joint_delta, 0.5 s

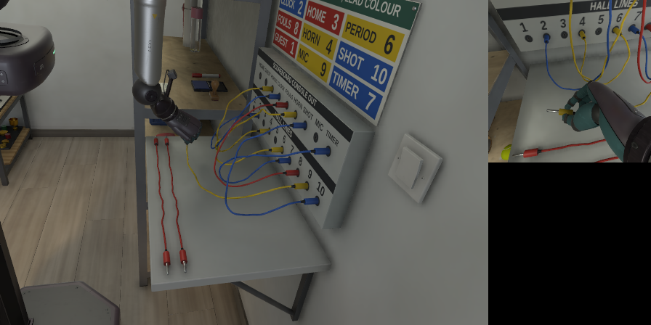R joints -18 72 2 110 2 -44 55, 498 196 89, 12 58 -80, 90 -41 -16, 1, tips 14 35 125, 17 57 126, 7 45 62, -10 43 56, -22 42 51. Torso joints 941. Base. Camera 350 -807 607, 28 81 -51, 96 -25 13

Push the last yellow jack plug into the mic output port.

R603420511695514458597499t505533484i506468482m500500500r500500500l500500500
